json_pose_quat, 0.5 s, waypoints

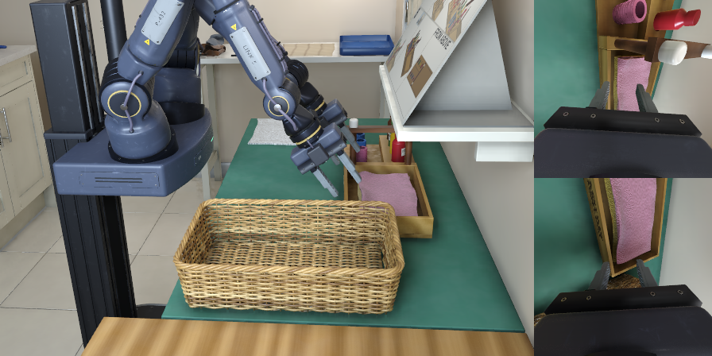R 533 -256 103, 57 0 -82, 82 0 57, 48. L 533 -74 103, 57 0 -82, 82 0 57, 48. Base. Camera 536 -1430 611, -13 91 -39, 99 13 -4
{"right": {"position": [0.533, -0.256, 0.103], "rotation": [0.212, 0.672, 0.676, 0.214], "gripper": 0.048}, "left": {"position": [0.533, -0.074, 0.103], "rotation": [0.212, 0.674, 0.675, 0.214], "gripper": 0.048}, "base": [0.000, 0.000, 0.000]}

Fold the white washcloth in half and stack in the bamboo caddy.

{"right": {"position": [0.525, -0.256, 0.115], "rotation": [0.217, 0.671, 0.677, 0.213]}, "left": {"position": [0.525, -0.074, 0.116], "rotation": [0.213, 0.673, 0.675, 0.216]}}
